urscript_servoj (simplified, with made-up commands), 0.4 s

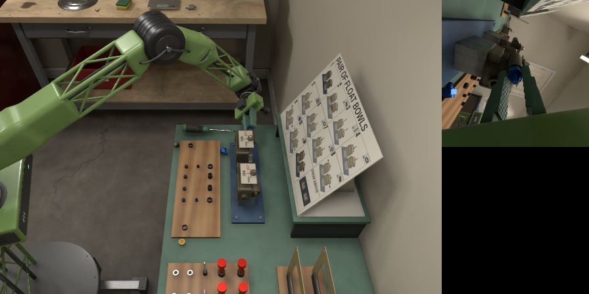R joints -16 66 73 -65 110 -163, 943 34 992, -28 -96 0, 57 -17 80, 21. Torso joints 689. Base. Camera 596 -762 1866, 19 64 -75, 96 -28 1
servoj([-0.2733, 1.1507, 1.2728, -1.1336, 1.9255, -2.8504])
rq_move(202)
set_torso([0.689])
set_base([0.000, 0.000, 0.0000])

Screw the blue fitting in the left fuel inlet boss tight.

servoj([-0.2738, 1.1539, 1.2689, -1.1338, 1.9297, -2.3968])
rq_move(217)
set_base([0.000, 0.000, -0.0003])
